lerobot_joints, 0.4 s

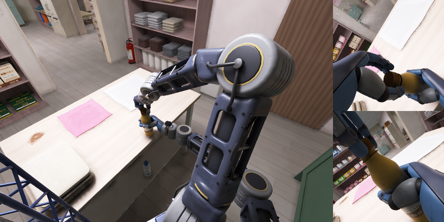R joints -44 104 90 64 -5 19 -11, 213 601 817, -96 27 -6, 27 96 -1, 8, tips 12 30 101, 19 54 103, 4 47 100, -10 52 100. L joints 23 27 -72 123 52 17 -26, 238 597 898, 0 -1 -100, 25 -97 1, 38, tips 13 -14 104, 20 -65 105, 5 -65 105, -8 -34 55. Torso joints 400. Camera 98 75 1396, 32 65 -69, 90 -44 0
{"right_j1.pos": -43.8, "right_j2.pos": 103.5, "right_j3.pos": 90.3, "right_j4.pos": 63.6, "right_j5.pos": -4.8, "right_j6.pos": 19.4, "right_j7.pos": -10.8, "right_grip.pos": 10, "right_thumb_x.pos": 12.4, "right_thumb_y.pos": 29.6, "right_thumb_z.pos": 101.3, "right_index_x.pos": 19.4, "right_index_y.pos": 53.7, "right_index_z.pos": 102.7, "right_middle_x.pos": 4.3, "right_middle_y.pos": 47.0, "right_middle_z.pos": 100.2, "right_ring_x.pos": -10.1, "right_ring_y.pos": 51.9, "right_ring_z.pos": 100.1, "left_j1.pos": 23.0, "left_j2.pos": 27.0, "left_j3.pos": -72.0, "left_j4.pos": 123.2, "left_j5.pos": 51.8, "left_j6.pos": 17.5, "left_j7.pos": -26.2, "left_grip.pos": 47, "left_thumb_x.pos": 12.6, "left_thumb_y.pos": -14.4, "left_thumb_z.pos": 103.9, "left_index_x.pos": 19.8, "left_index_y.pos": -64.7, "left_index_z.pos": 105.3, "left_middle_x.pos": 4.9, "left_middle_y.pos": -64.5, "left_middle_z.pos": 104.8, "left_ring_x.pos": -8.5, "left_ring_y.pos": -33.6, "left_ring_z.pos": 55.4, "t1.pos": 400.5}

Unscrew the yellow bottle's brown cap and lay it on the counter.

{"right_j1.pos": -43.8, "right_j2.pos": 103.5, "right_j3.pos": 90.3, "right_j4.pos": 63.6, "right_j5.pos": -4.8, "right_j6.pos": 19.4, "right_j7.pos": -10.8, "right_grip.pos": 0, "right_thumb_x.pos": 17.5, "right_thumb_y.pos": 58.6, "right_thumb_z.pos": 87.2, "right_index_x.pos": 16.4, "right_index_y.pos": 35.0, "right_index_z.pos": 96.9, "right_middle_x.pos": 4.3, "right_middle_y.pos": 45.7, "right_middle_z.pos": 99.6, "right_ring_x.pos": -9.7, "right_ring_y.pos": 46.2, "right_ring_z.pos": 98.7, "left_j1.pos": 51.6, "left_j2.pos": 15.5, "left_j3.pos": -44.2, "left_j4.pos": 122.8, "left_j5.pos": 66.8, "left_j6.pos": 22.2, "left_j7.pos": -74.9, "left_grip.pos": 47, "left_thumb_x.pos": 12.6, "left_thumb_y.pos": -13.7, "left_thumb_z.pos": 103.9, "left_index_x.pos": 19.9, "left_index_y.pos": -64.5, "left_index_z.pos": 105.3, "left_middle_x.pos": 5.4, "left_middle_y.pos": -64.4, "left_middle_z.pos": 104.9, "left_ring_x.pos": -8.5, "left_ring_y.pos": -33.6, "left_ring_z.pos": 55.5, "t1.pos": 400.3}
